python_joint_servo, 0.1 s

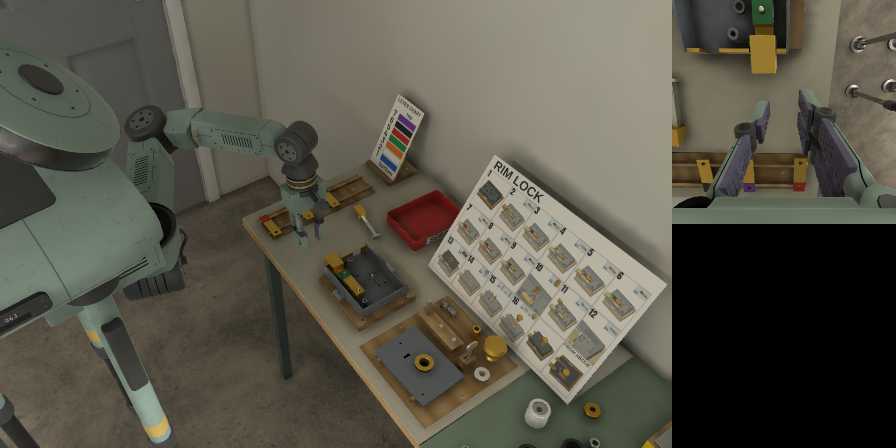R joints -66 95 72 130 71 93 29, 573 -29 86, -1 -13 -99, -99 10 -1, 30. Torso joints 547. Base. Camera 21 -814 1106, 43 55 -72, 77 -63 -1
arm.servo_j([-1.151, 1.662, 1.263, 2.272, 1.241, 1.628, 0.509])
arm.gripper.move(0.030)
torso.move(0.547)
base.move(0.000, 0.000, 0.000)

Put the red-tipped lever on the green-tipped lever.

arm.servo_j([-1.299, 1.624, 1.257, 2.273, 1.249, 1.680, 0.655])
